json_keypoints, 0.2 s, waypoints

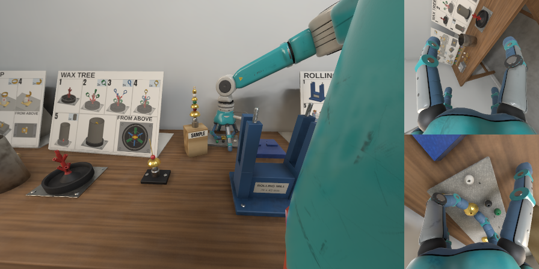R 380 -542 9, 0 0 -100, 70 71 0, 19, tips 0 -17 110, 88 0 115, 0 16 110, -86 0 117. L 387 241 323, 62 -54 -57, -78 -49 -38, 126, tips 0 73 123, 73 0 123, 0 -73 123, -73 0 123. Base. Head -53 26. Camera 132 -73 286, 55 -71 -44, -79 -61 0
{"right": {"points": [379.6, -541.7, 128.7, 366.0, -556.2, 8.7, 393.4, -528.3, 8.6], "thumb": [0.0, -16.7, 110.4], "index": [88.0, 0.0, 115.0], "middle": [0.0, 15.8, 110.4], "ring": [-86.0, 0.0, 116.7]}, "left": {"points": [313.0, 305.7, 391.6, 329.9, 205.0, 295.2, 444.3, 277.1, 350.6], "thumb": [0.0, 72.7, 123.1], "index": [72.8, 0.0, 123.1], "middle": [0.0, -72.8, 123.1], "ring": [-72.8, 0.0, 123.1]}, "base": [0.0, 0.0, 0.000], "head": [-0.918, 0.455]}

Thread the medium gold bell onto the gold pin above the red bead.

{"right": {"points": [378.9, -539.0, 183.0, 370.5, -548.3, 63.0, 387.6, -530.9, 62.9], "thumb": [0.0, -12.3, 107.9], "index": [77.3, 0.0, 121.2], "middle": [0.0, 8.8, 106.2], "ring": [-77.2, 0.0, 121.3]}, "left": {"points": [313.0, 305.2, 391.7, 330.0, 204.5, 295.3, 444.3, 276.6, 350.8]}, "base": [0.0, 0.0, -0.001], "head": [-0.913, 0.454]}
